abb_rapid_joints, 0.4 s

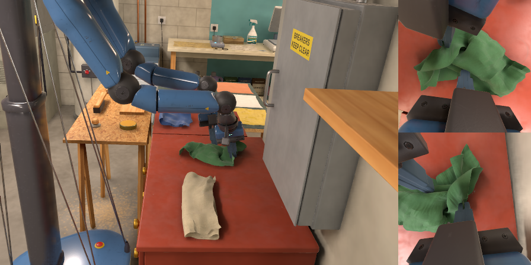R joints -2 25 65 14 -75 -88, 643 -144 951, 25 25 -94, 97 -7 24, 2. L joints -23 26 62 17 -71 -68, 584 -70 948, 16 -37 -91, -99 -6 -15, 0. Torso joints 844. Base. Camera 418 -1292 1530, 8 91 -40, 100 -6 6
T_ROB_R: MoveAbsJ [-1.8,25.4,64.8,14.5,-75.4,-87.8], vmax, fine, tool0;
T_ROB_R: g_MoveTo 2.3;
T_ROB_L: MoveAbsJ [-23.4,26.3,62.0,17.1,-71.3,-68.1], vmax, fine, tool0;
T_ROB_L: g_MoveTo 0.0;
Set_torso [843.7];
Set_base [0.0,0.0,0.0];

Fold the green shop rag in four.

T_ROB_R: g_MoveTo 0.0;
T_ROB_L: MoveAbsJ [-23.7,27.0,60.0,17.1,-69.9,-68.3], vmax, fine, tool0;
T_ROB_L: g_MoveTo 0.2;
Set_base [0.0,0.1,0.0];
